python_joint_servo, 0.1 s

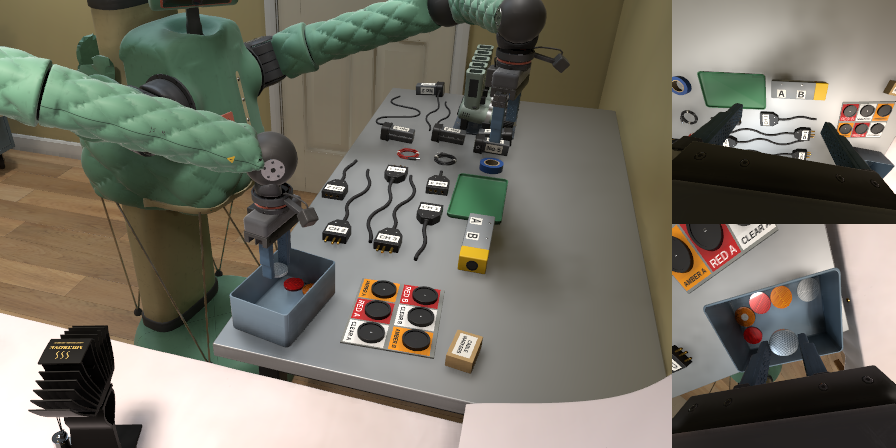R joints -11 122 8 128 112 -67 40, 556 -436 103, 0 0 -100, -2 -100 0, 39. L joints 111 21 -92 82 108 -98 61, 831 -14 268, 0 0 -100, 0 -100 0, 110. Torso joints 448. Camera 1072 -1183 744, -40 75 -52, 88 47 0
right.servo_j([-0.197, 2.126, 0.138, 2.236, 1.961, -1.178, 0.706])
right.gripper.move(0.039)
left.servo_j([1.939, 0.372, -1.614, 1.426, 1.894, -1.705, 1.068])
left.gripper.move(0.110)
torso.move(0.448)

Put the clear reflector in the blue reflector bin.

right.servo_j([-0.200, 2.125, 0.137, 2.238, 1.957, -1.175, 0.707])
right.gripper.move(0.031)
